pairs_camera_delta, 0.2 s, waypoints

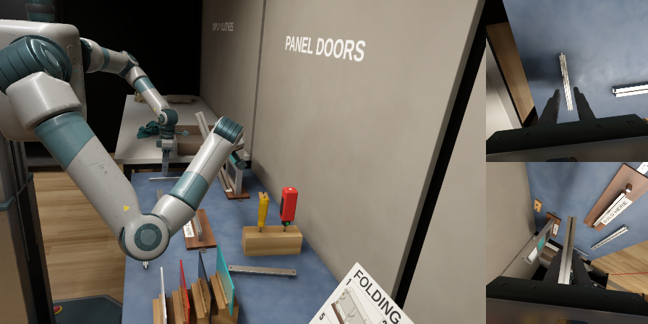R -88 -2 1135, -18 30 94, -87 39 -29, 24. L -369 44 1572, -14 93 33, 27 36 -89, 34. Base. Camera 676, 8 -93 -35

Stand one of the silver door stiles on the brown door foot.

R: position x=-46 y=+17 z=+46 rotation rx=+3.9 ry=+0.0 rz=+10.6 grip=-23 | L: position x=+0 y=+0 z=+0 rotation rx=+0.1 ry=+0.0 rz=+0.0 | base forward=+0 left=+0 turn_left=+0.0
